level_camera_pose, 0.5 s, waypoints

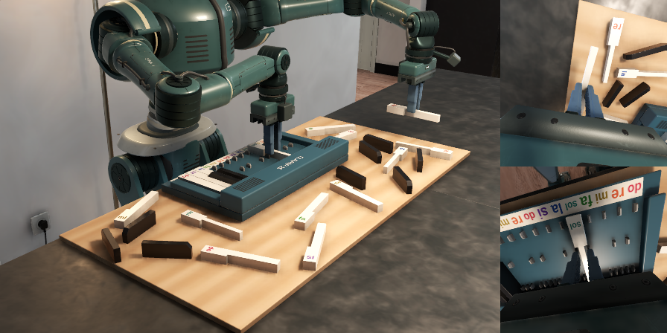R 50 530 1346, 0 100 -1, 63 0 78, 15. L 412 478 1490, -1 100 1, -66 1 -75, 9. Base. Camera 587, 0 40 92, 100 1 0
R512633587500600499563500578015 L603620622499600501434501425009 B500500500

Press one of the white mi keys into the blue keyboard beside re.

R517623581501600499565500576015 L580620616500600501435501424000
